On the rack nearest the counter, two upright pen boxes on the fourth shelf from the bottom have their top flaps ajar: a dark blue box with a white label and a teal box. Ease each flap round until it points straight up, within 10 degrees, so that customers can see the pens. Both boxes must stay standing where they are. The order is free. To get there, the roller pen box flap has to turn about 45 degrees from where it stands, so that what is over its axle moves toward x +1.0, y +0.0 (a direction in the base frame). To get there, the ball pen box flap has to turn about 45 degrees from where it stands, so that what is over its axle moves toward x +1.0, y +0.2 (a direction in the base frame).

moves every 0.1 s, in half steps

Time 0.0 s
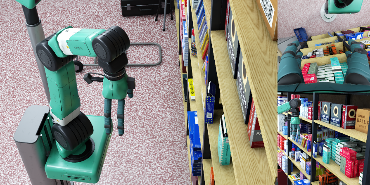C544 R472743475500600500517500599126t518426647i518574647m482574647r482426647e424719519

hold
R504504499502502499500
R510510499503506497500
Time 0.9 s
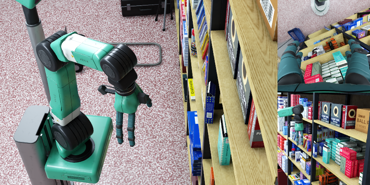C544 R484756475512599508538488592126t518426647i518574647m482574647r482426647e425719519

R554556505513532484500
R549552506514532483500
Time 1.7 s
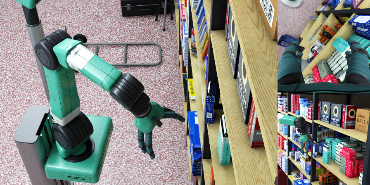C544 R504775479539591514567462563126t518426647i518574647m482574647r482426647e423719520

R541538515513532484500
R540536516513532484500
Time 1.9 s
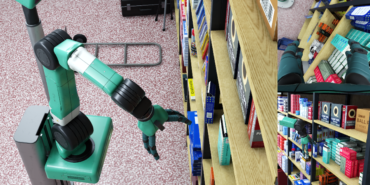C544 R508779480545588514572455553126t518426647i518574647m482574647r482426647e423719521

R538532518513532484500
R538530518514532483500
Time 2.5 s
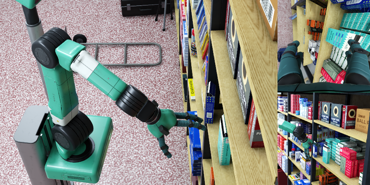C544 R520787486563578506575438520126t518426647i518574647m482574647r482426647e421719523

R529514520513530484500
R525512518511526485500
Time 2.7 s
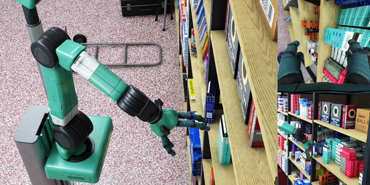C544 R524789488567574503573433510126t518426647i518574647m482574647r482426647e420719523

R520508515509520490500
R513504510505514493500
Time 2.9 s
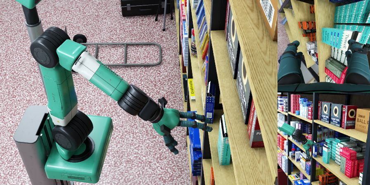C544 R526790489571571500571429502126t518426647i518574647m482574647r482426647e420719523

R507502505502508496500
hold
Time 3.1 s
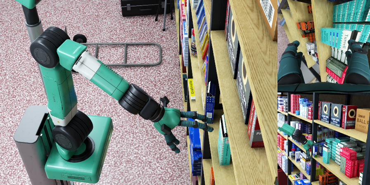C544 R527790490572570498570428499126t518426647i518574647m482574647r482426647e419719524

hold
hold
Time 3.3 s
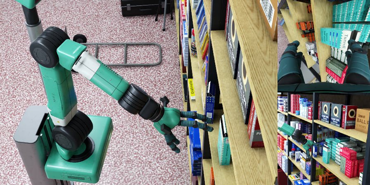C544 R527790490572570498570428499126t518426647i518574647m482574647r482426647e419719524

R510500499
R521500501
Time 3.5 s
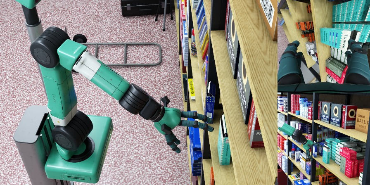C544 R528790490572570498570428499126t518426647i518574647m482574647r482426647e420719523

R534500500
R541500500
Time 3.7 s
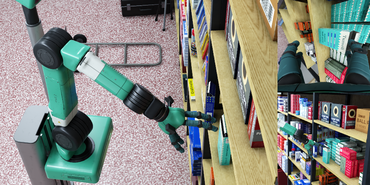C544 R530790490572570498570428499126t518426647i518574647m482574647r482426647e422719522

R541500500
R536498499
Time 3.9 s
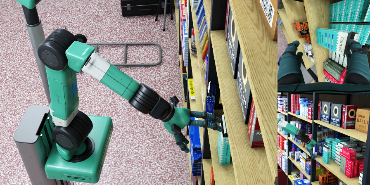C544 R535790490572570498570428499126t518426647i518574647m482574647r482426647e425719521

R526494500
R516492500
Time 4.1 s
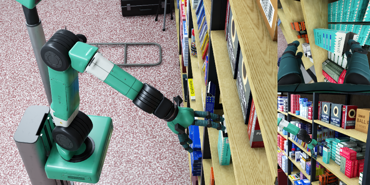C544 R538789489572570498570428499126t518426647i518574647m482574647r482426647e428720520

R510490499
R508490501
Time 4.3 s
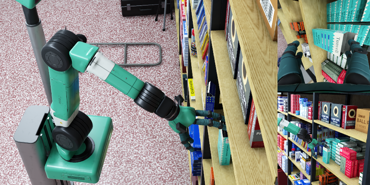C544 R539788489572570498570428499126t518426647i518574647m482574647r482426647e428720519

R508492501
R508492501
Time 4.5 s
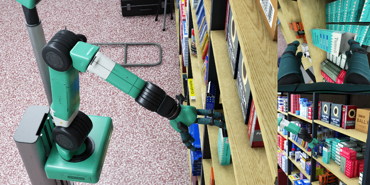C544 R540788490572570498570428499126t518426647i518574647m482574647r482426647e429720519

R507494499
R507496499
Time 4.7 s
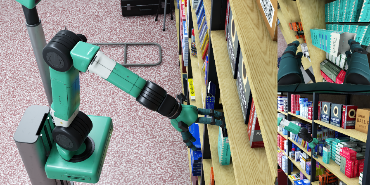C544 R540787490572570498570428499126t518426647i518574647m482574647r482426647e429720519

hold
R504498499
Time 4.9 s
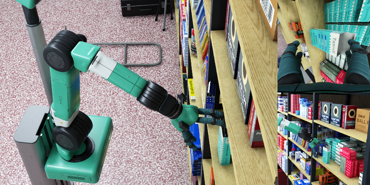C544 R541787490572570498570428499126t518426647i518574647m482574647r482426647e430720519

R504498499
hold
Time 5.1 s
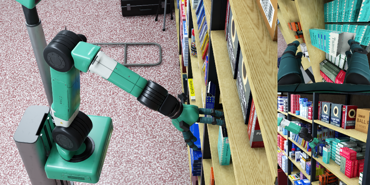C544 R541787489572570498570428499126t518426647i518574647m482574647r482426647e430720519

hold
hold
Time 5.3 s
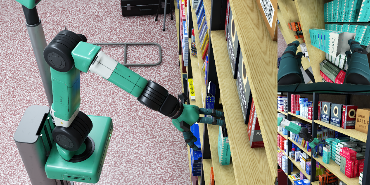C544 R541787489572570498570428499126t518426647i518574647m482574647r482426647e430720519

R500498500
R498498501
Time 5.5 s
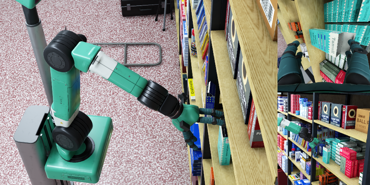C544 R541787489572570498570428499126t518426647i518574647m482574647r482426647e430720519

R490500503500502500500
R476502509
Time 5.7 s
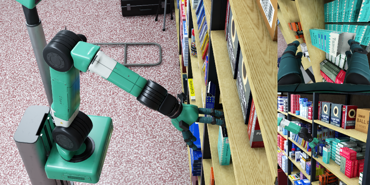C544 R540787490572570498570428498126t518426647i518574647m482574647r482426647e429720519

R458502525501504502500
R443504545501506502500
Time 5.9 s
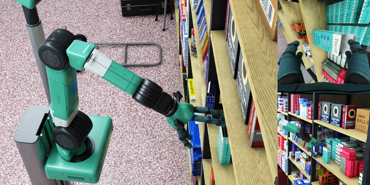C544 R536787493571570497570429497126t518426647i518574647m482574647r482426647e426719521

R437506568500508500500
R440508584500508500500
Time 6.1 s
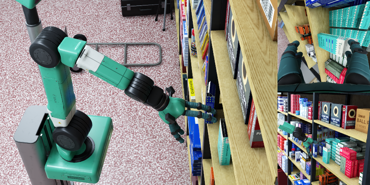C544 R529788500571570495570428495126t518426647i518574647m482574647r482426647e418719524

R451510588501506502500
R463510583501504502500
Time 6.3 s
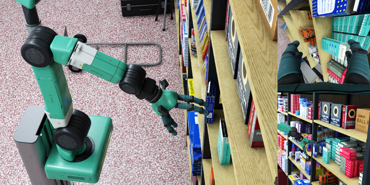C544 R525789509571570493570429494126t518426647i518574647m482574647r482426647e411720525

R470510577500504503500
R475510576500506503500
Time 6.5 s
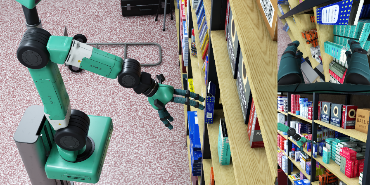C544 R522790516570571492570429493126t518426647i518574647m482574647r482426647e407720524

R477508576501506502500
R483510577501506502500
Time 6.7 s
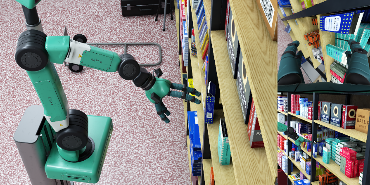C544 R520790522570571491570429492126t518426647i518574647m482574647r482426647e405720522

R488510580501508502500
R495508572501508502500
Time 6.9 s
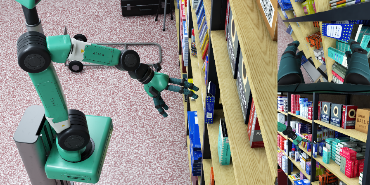C544 R518791532569571489570430490126t518426647i518574647m482574647r482426647e406720520

R504504551502508499500
R509502526
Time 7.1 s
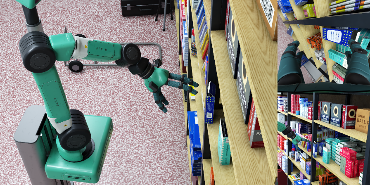C544 R519792536569571487570429488126t518426647i518574647m482574647r482426647e409720519

R506502511
hold
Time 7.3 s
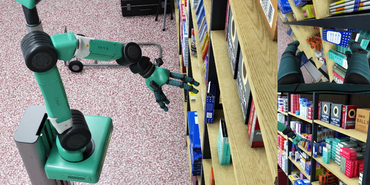C544 R520792537569571487570429487126t518426647i518574647m482574647r482426647e410720520

R500500500
hold
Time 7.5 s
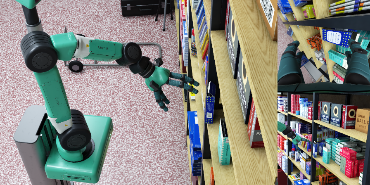C544 R520792537569571487570429487126t518426647i518574647m482574647r482426647e410720520

hold
R509500498
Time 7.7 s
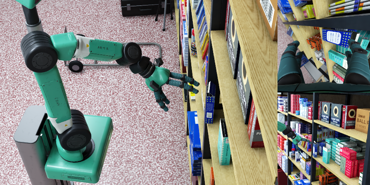C544 R520792537569571487570429487126t518426647i518574647m482574647r482426647e410720520

R517500496
R529500494
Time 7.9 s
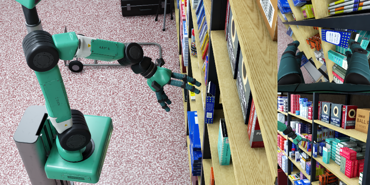C544 R522792536569571488570430487126t518426647i518574647m482574647r482426647e412720520

R536500493
R536500493
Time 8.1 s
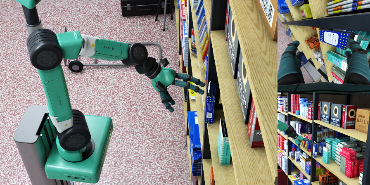C544 R525792536569571488570430487126t518426647i518574647m482574647r482426647e414719521

R532500494
R525498495500500500500
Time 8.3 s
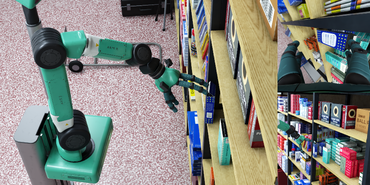C544 R529792535569571488570430487126t518426647i518574647m482574647r482426647e417719522

R519498497
R513494497
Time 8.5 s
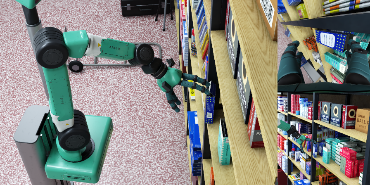C544 R530792535569571488570430487126t518426647i518574647m482574647r482426647e419719523

R510492497
R509492498
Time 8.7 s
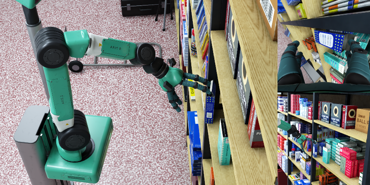C544 R531791535569571488570430487126t518426647i518574647m482574647r482426647e420719523

R507492499
R507494499
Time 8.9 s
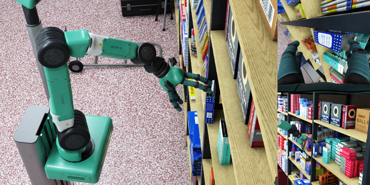C544 R532790535569571487570430487126t518426647i518574647m482574647r482426647e420719523

R504494499
R504496499
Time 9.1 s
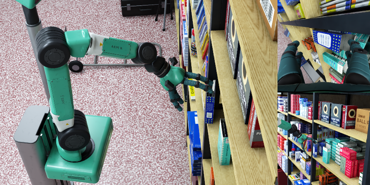C544 R532790534569571487570430487126t518426647i518574647m482574647r482426647e420719523

R504496499
R504498499
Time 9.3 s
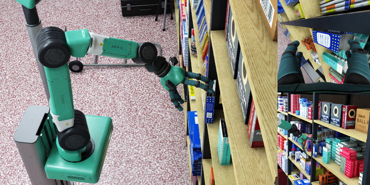C544 R533789534569571488570430487126t518426647i518574647m482574647r482426647e421719523

hold
R503500500
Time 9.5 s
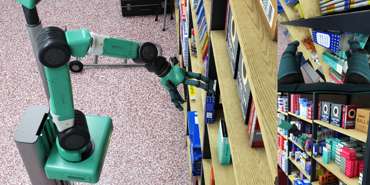C544 R533789534569571488570430487126t518426647i518574647m482574647r482426647e421719523

hold
hold
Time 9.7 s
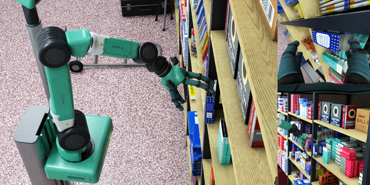C544 R533789534569571488570430487126t518426647i518574647m482574647r482426647e421719524

hold
hold
R491498502500500503500
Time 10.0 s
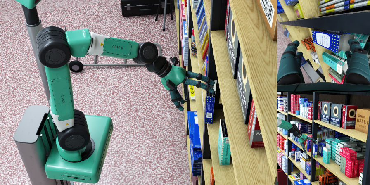C544 R533789534569571488570430487126t518426647i518574647m482574647r482426647e421719524

R481496503501500504500
R465492505502500509500
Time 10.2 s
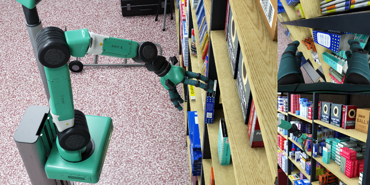C544 R532789535568572488571431487126t518426647i518574647m482574647r482426647e420719523

R450488508503500513500
R436480511503500516500
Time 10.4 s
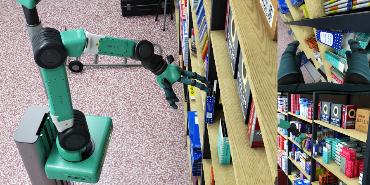C544 R527788535565575488574434487126t518426647i518574647m482574647r482426647e417719522

R431476514503500516500
R432474512502500514500
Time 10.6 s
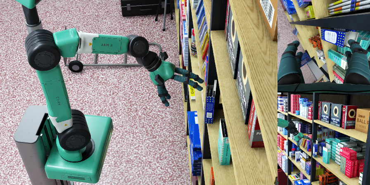C544 R520786537561578489577438486126t518426647i518574647m482574647r482426647e412720520

R441476510502500512500
R460482508502500509500
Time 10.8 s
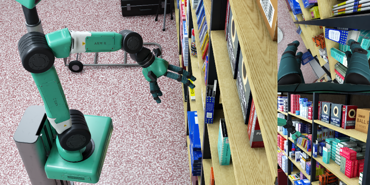C544 R514783538558581489579441486126t518426647i518574647m482574647r482426647e407720519

R477488504502500506500
R491494502
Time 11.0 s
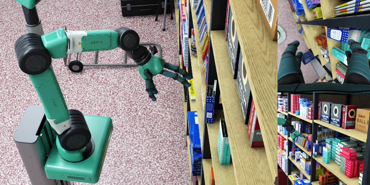C544 R511782538556582490581443485126t518426647i518574647m482574647r482426647e406720518

hold
R498500501
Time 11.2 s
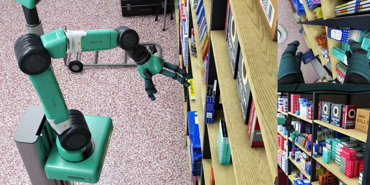C544 R511781538556582490581443485126t518426647i518574647m482574647r482426647e405720518

hold
hold
